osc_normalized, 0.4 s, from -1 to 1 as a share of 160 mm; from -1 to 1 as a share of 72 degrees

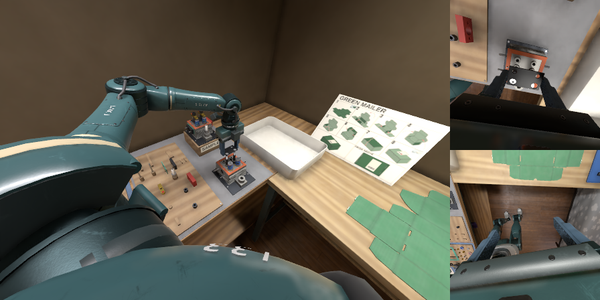R 367 -310 493, 0 0 -100, 0 -100 0, 110. L 496 339 144, 0 0 -100, 96 -26 0, 65. Base. Head 38 42. Camera 95 51 583, 58 46 -67, 62 -79 0

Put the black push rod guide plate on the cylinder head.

[0.000, 0.000, 0.000, 0.000, 0.000, 0.000, -1.00, -0.002, 0.002, -0.080, -0.008, 0.005, -0.003, -0.12, 0.000, 0.000, 0.000, 0.000, 0.000]
